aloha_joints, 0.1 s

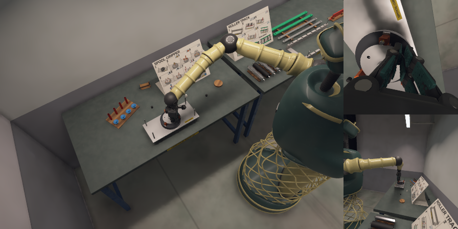R joints 101 0 66 75 -72 -71 -131, 773 231 958, 0 0 -100, -35 94 -1, 9. Torso joints 701. Base. Camera 266 916 2289, 34 -44 -83, -88 -47 -11
[1.768, -0.006, 1.159, 1.309, -1.262, -1.239, -2.279, 0.08, 0.701, 0.000, 0.000, 0.000]

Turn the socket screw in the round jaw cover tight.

[1.796, -0.029, 1.118, 1.298, -1.213, -1.208, -1.837, 0.00, 0.702, 0.000, 0.000, 0.000]
